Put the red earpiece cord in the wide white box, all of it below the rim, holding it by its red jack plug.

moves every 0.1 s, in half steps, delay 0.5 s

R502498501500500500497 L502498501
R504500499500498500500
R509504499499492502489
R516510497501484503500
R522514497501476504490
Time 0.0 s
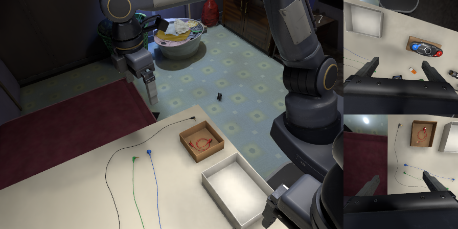C546 R468601368500600500560500420110e544541389 L535596270500600500560500420110e612542282

R527520495501468504500
R530524493501464504490
R532526494501462504500
R531524496501462504489
R532524494501460504500
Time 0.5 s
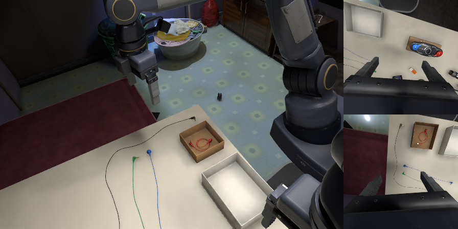C546 R470603368499600501566501425092e545541390 L535596270500600500560500420110e612542282

R532526492501462504490
R532524494501462504500
R530522493501462504490
R527520495501462504500
R523520495500462506490
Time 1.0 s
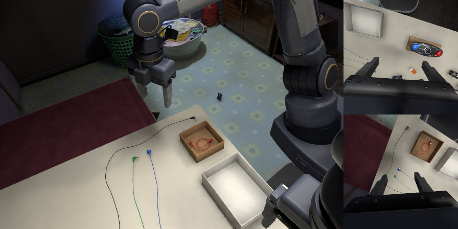C546 R477609366495600500587504451068e551538396 L535596270500600500560500420110e612542282

R520518496500460506500
R518518496501462504490
R518516496501462504500
R518518496501462504495
R522526497501462504500
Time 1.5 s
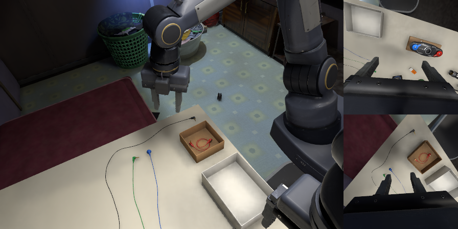C546 R484616365491600498598508484041e556536401 L535596270500600500560500420110e612542282

R529540495501462504496
R532552494501462504500
R530556493501462504496
R525558494501462504500
R523558495501464504500
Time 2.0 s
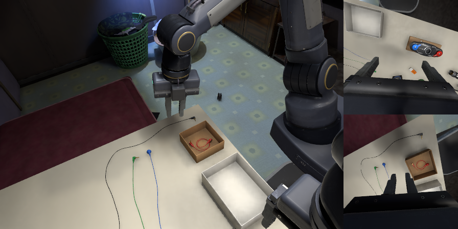C546 R489621363488599495597513519023e559536404 L535596270500600500560500420110e612542282

R516548497499470504500
R511530499499478504500
R506514500499488502500
R503504499499496502497
R503500499500500500497
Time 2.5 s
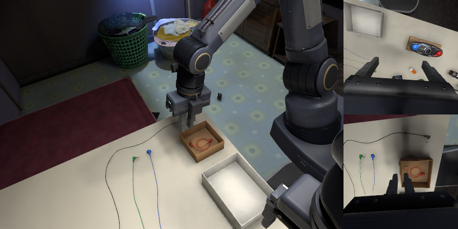C546 R495635362487599491585516551015e559536405 L535596270500600500560500420110e612542282

R502498501500500500497
hold
hold
hold
hold
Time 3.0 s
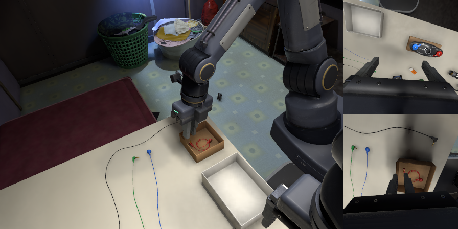C546 R497642361486598489577518562015e557537404 L535596270500600500560500420110e612542282

hold
R504498499
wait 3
R504506501
R504516501
R504530499
R504538499502502501500
R504538501
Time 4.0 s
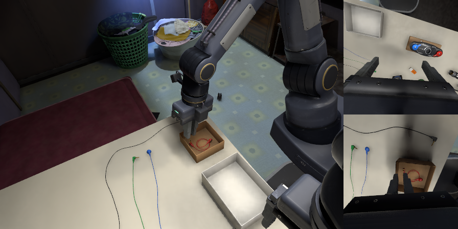C546 R497641361486598489577518562012e557537404 L535596270500600500560500420110e612542282

R504530501
R502522501
R502514501
R502508501
R503502499
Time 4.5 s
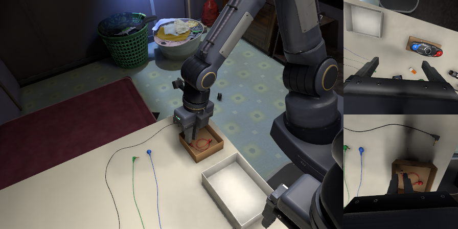C546 R498648361486599490577517561012e554537401 L535596270500600500560500420110e612542282

hold
R503498499500500500488
R502498501
hold
hold
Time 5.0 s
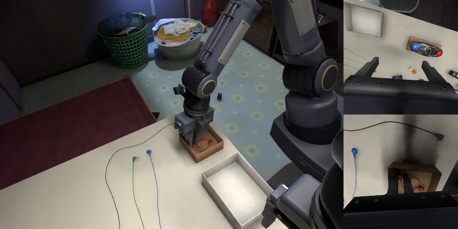C546 R498653362486599490577517561012e551539399 L535596270500600500560500420110e612542282

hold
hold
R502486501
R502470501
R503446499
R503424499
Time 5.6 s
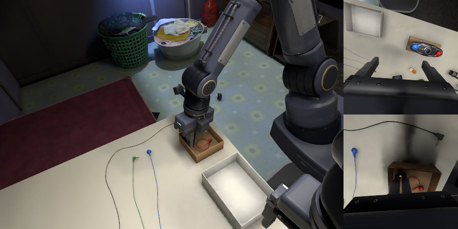C546 R498653361486599490577517561005e551539399 L535596270500600500560500420110e612542282

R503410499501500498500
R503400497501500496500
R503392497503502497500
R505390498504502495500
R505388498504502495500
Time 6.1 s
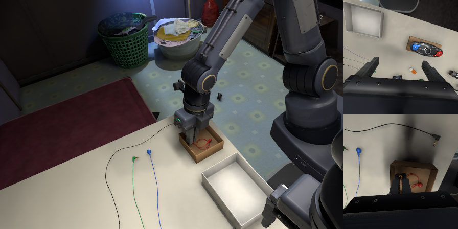C546 R498647361486599490577517561005e554537401 L535596270500600500560500420110e612542282

R506388496504502495500
R506388496504502495500
R504388495504502495500
R506390496504502495500
R509392492504502495500
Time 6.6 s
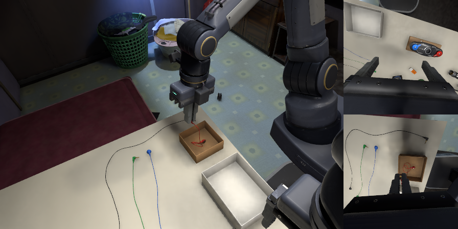C546 R498622361488599491578514561005e565535409 L535596270500600500560500420110e612542282

R516396484504502495500
R524406472504502495500
R533422459504502495500
R542438447504502495500
R550458439503502497500
